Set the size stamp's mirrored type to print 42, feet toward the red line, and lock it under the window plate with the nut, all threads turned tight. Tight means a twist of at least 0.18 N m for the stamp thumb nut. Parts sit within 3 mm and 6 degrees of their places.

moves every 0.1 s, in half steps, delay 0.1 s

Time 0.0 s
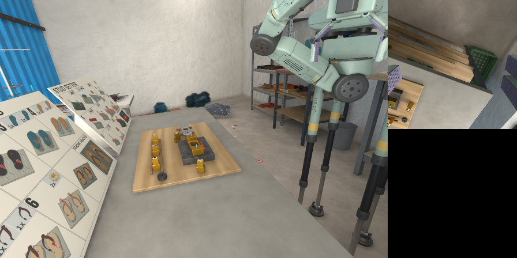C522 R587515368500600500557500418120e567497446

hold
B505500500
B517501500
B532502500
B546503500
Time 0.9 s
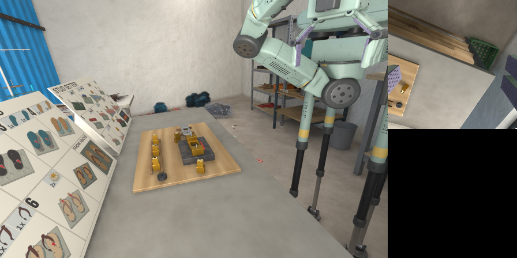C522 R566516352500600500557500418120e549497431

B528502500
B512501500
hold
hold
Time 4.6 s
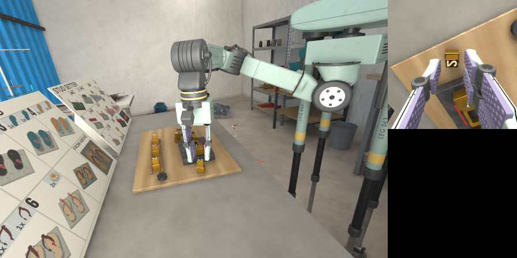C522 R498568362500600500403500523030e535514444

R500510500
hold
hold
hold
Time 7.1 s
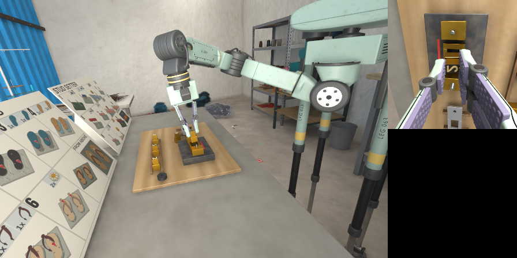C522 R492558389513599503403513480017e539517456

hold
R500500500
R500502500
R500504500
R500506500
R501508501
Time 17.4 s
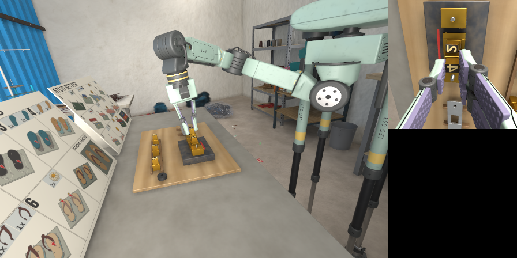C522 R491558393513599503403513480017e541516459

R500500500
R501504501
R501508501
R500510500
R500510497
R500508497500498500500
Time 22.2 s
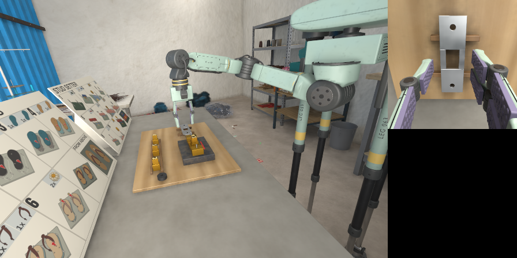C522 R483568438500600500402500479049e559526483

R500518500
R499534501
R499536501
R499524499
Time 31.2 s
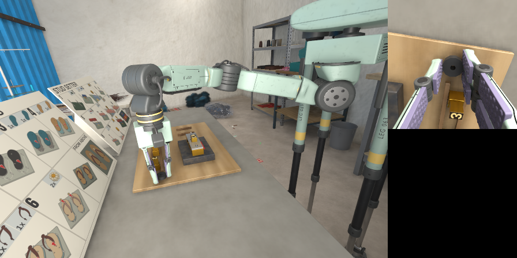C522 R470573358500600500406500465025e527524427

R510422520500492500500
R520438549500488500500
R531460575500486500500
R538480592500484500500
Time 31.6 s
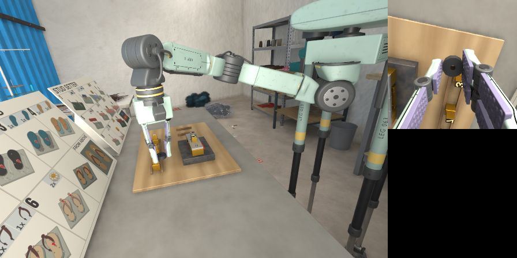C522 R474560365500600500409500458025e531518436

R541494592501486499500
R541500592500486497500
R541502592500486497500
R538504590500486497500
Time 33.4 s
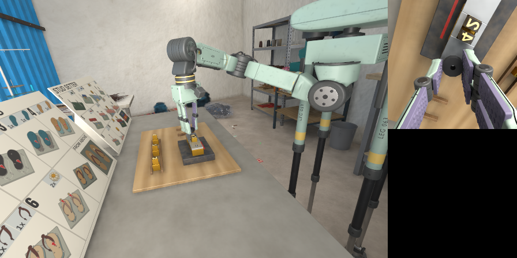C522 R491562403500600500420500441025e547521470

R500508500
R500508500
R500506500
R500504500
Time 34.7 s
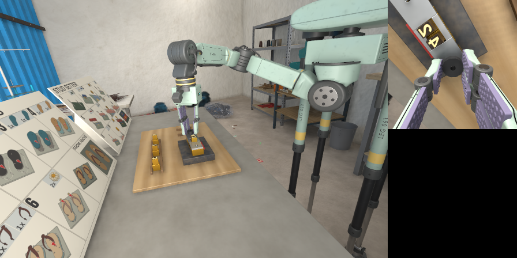C522 R491563403500600500412500547025e550515470

R500502500500620500500
R500502500500620500500e497506500
R500502500500618500500
R500502500500590500500e500494497
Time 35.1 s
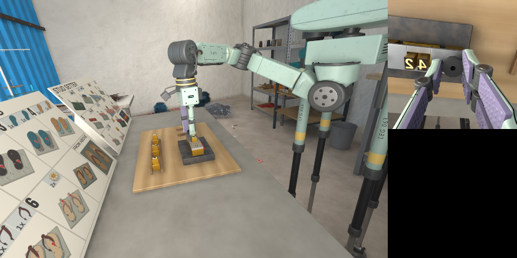C522 R491563403500600500490500600025e551512469

R500502500500560500500
R500502500501544499500e493514501
R500502500500540500500e491520502
R500502500500540500500
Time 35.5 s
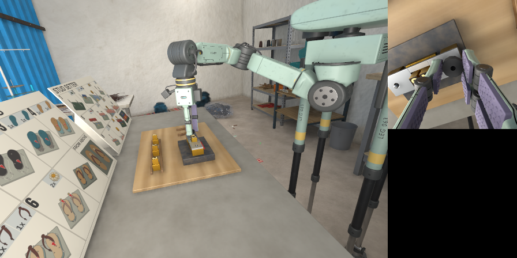C522 R491563402500600500528500596025e550513469

R500500500500546500500
R500502500500574500500e501496499
R500502500500598500500e497506500
R500502500500586500500
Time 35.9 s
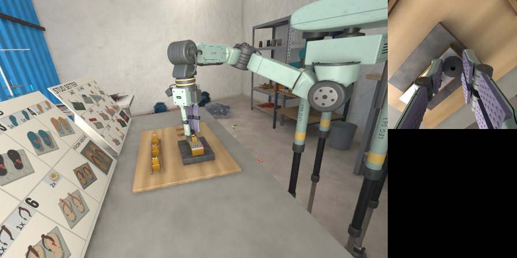C522 R491564402500600500572500570025e551512469

R500502500500558500500
R500502500500544500500e500500500
R500502500500542500500e493518504
R500500500500540500500
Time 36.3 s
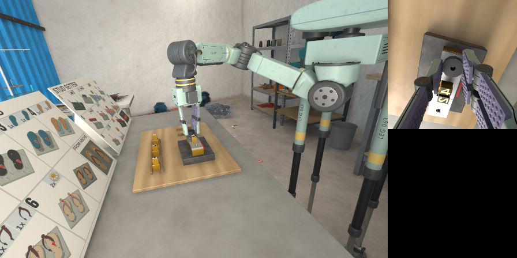C522 R491564403500600501591500541025e551512469

R500500500500544500500
R500502500500572500500e506486497
R500502500500594500500
R500500500500570500500
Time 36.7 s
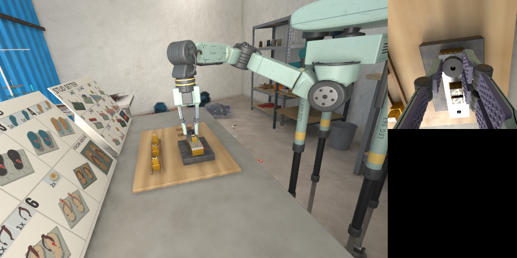C522 R491564403500600500599500489025e551510469

hold
R500500500500504500500
hold
R500500500500492500510
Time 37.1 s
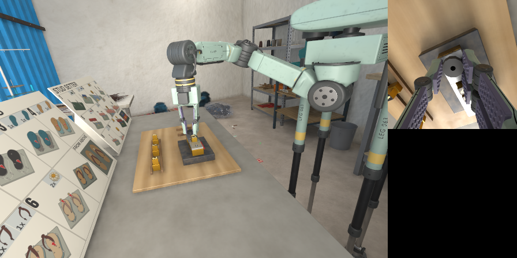C522 R491564403500600500597500477025e552509468

R500500500500450500506
R500500500500406500500
R501502499500384500500
R501502499500380500500
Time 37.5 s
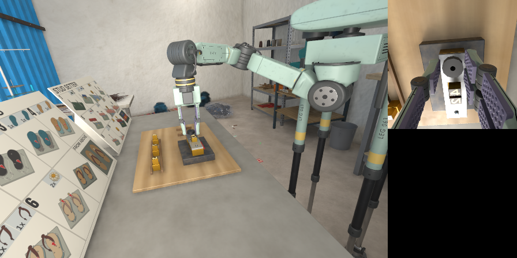C522 R491564403500600501597500523031e551512469

R500500500499380499500
R500500500499380499500
R500500500500376500500e486540502
R500500500501378501500e490528501
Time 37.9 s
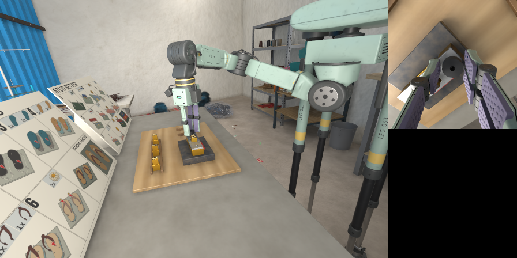C522 R491564403500600500534500594031e548521470

R500502500500378500500e500500500
R500500500500380500500
R501500501500378500500e503494500
R500500500500376500500e501494499
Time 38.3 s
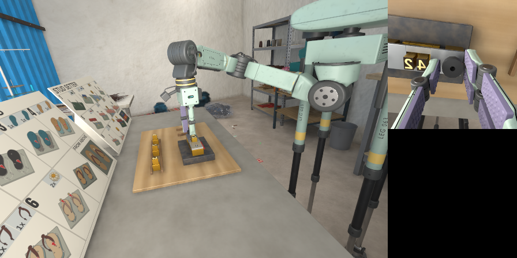C522 R491564403500600500448500586031e547522470

R500500500500378500500
R500498500500378500500e500498500
R500500500500378500500
R501500501500378500500e500500500
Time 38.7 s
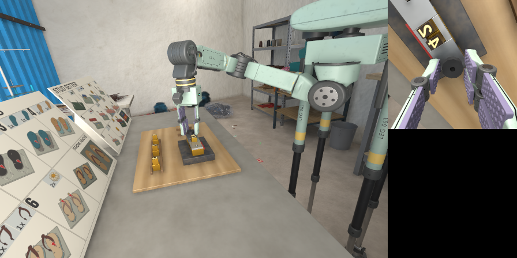C522 R491564403500600500403500524031e547522470

R500502500500378500500e501494499
R499500501501386499500
R500498500500426500500
R500500500
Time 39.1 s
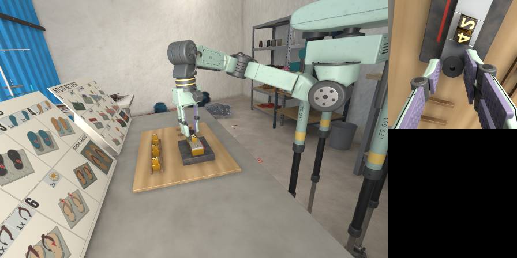C522 R491563403500600500419500442031e547522470

R500502500500496500500
hold
R500500500500502500491
R500500500500512500500
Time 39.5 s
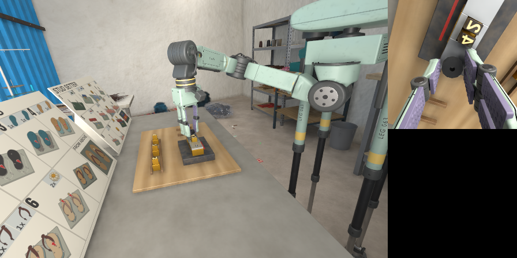C522 R491564403500600500420500440030e547523470

R500500500500528500500
R499500499500564500500
R499500499500598500500
R499500499500616500500
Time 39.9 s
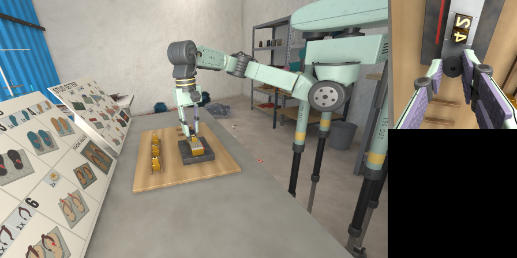C522 R491564403500600500405500469025e548521470

R499500499500620500500e514464498
R499500499501620501500
R499500499501618501500
R500500500500620500500e504490499
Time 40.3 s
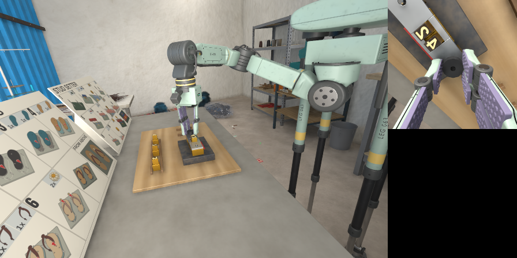C522 R491564403500600500421500561025e551512469

R499500501500620500500e503496500
R499500501500618500500e499506501
R500500500501618501500e500498500
R500500500501616501500e499504501
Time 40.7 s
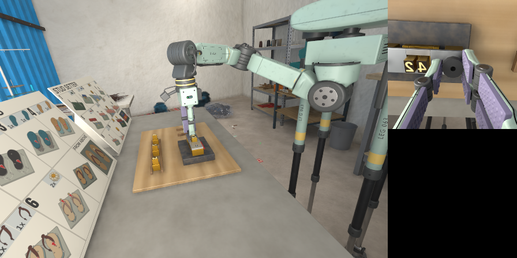C522 R491564402500600500486500599025e551512469

R500500500500618500500e500500500
R499500501500620500500e500500500
R500500500500620500500e500500500
R500500500500618500500e501494499
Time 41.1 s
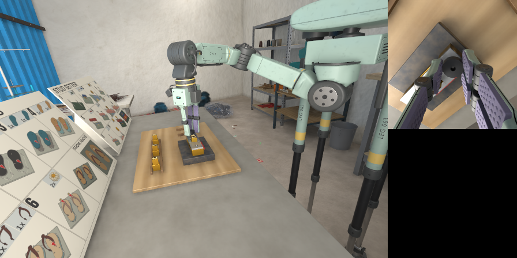C522 R491564403500600500575500566025e551512469

R500500500500616500500e499502499
R501500501500620500500
R501500501500612500500e507482496
R500500500500572500500
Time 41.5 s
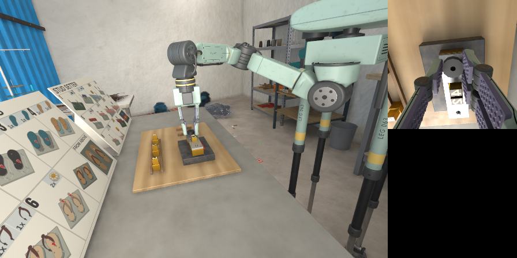C522 R491564403500600500599500489025e552510469

R500500500500526500500
hold
hold
R500500500500452500510
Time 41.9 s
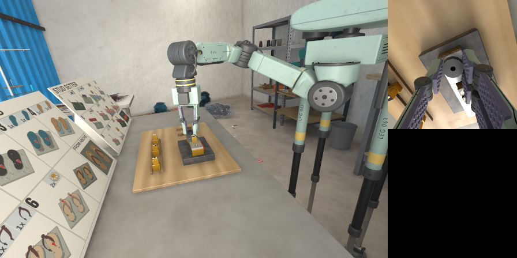C522 R491564403500600500597500477025e552510469

R500500500500402500506
R501500499501380499500
R500500500501380499500
R500500500500378500500
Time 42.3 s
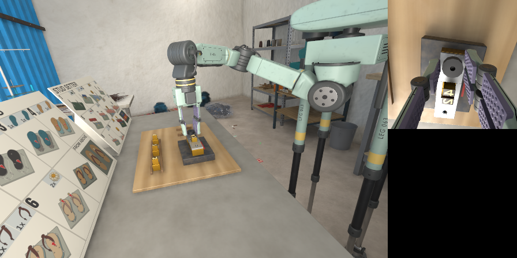C522 R491564403500600501585500553031e549516470

R500500500499378499500
R501500499500378500500
R501500499500378500500e494514500
R500502500500378500500e499504501
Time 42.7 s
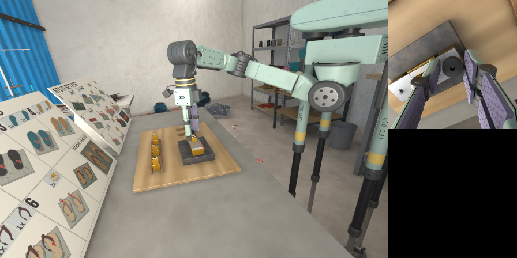C522 R491564402500600500512500599031e548521470

R499500501500378500500
R500500500500378500500e500500500
R501500499500380500500e503496500
R501500501500380500500
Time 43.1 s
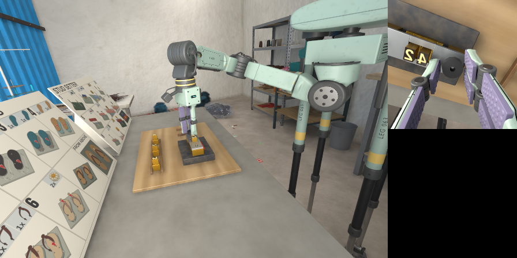C522 R491564402500600500430500572031e548521470

R500500503500378500500e501498501
R500500500500378500500
R500500500500380500500e499500499
R500500500500378500500e501494499
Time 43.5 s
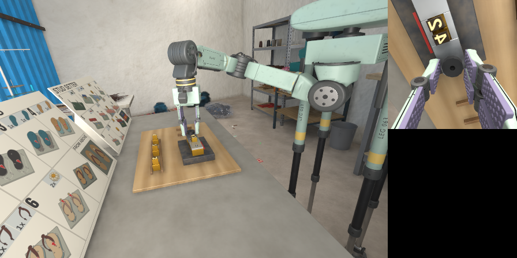C522 R491564403500600500400500490031e547522471

R500500500500388500500
R500500500500428500500
R500502500500472500500
R500500500
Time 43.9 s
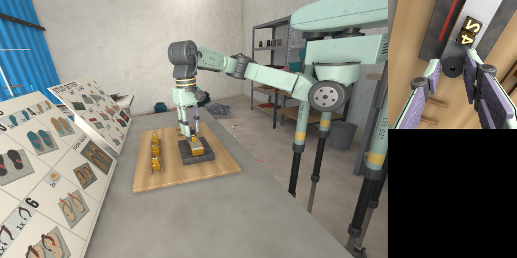C522 R491564403500600500420500440031e547523471

hold
hold
hold
R500500500501512499491
R500500500501528499500
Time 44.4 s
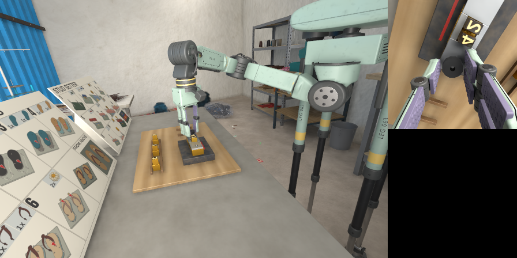C522 R491564403500600500419500441031e547522470

R500500500500564500500
R500500500499598501500
R500500500500614500500
R500500500500618500500e513462496
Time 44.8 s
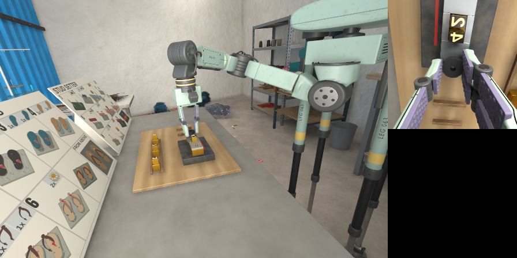C522 R491564403500600500402500480025e548520470

R500500500501618501500
R500500500501618501500e510472496
R500500500500618500500e501496499
R499500501500620500500
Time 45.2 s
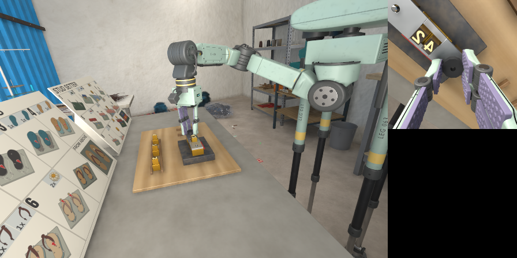C522 R491564403500600500428500570025e551513470

R500500500500620500500e499502499
R500500500500620500500e500500500
R500500500500618500500e497506500
R500500500500614500500e499500499
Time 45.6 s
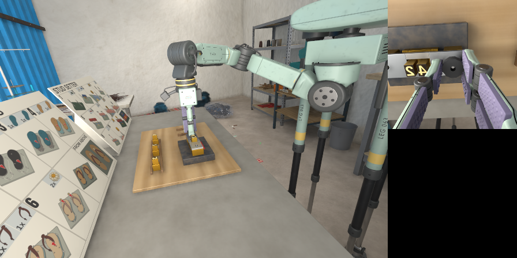C522 R491564403500600500507500600025e551513470

R500500500500588500500
R500500500501556499500
R500500500501542499500e499500499
R500500500500540500500e493518504
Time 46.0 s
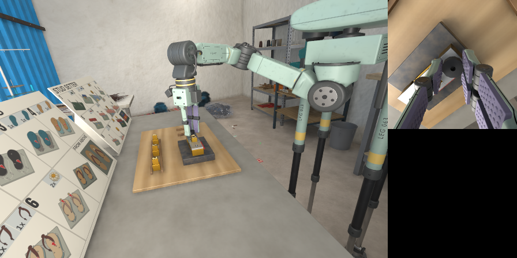C522 R491564403500600500560500580025e551512469

R500500500500538500500
R500500500500544500500e500500500
R500500500500572500500
R500500500500600500500e500502500
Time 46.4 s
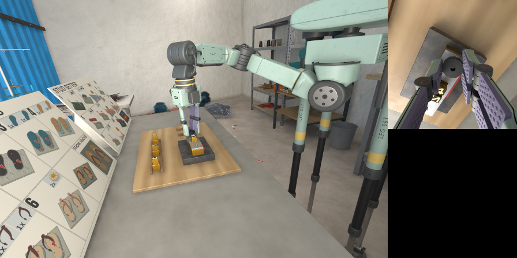C522 R491564403500600500583500556025e551512469

R500500500500616500500
R500500500500612500500e506484497
R500500500500574500500
hold
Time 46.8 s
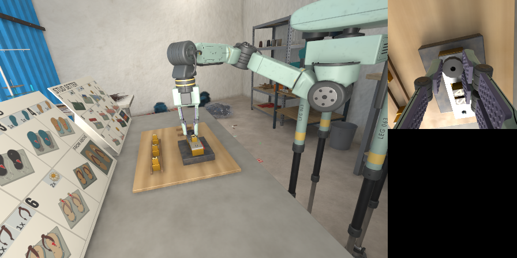C522 R491564403500600500599500489025e551511469

hold
hold
R501500499500450500506
R501500499500400500500
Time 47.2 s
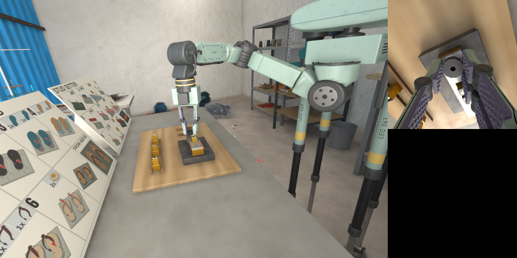C522 R491564403500600500598500480025e551511469

R501500499500380500500
R500500500500378500500
R500500500500378500500
R500500500500378500500e486538502
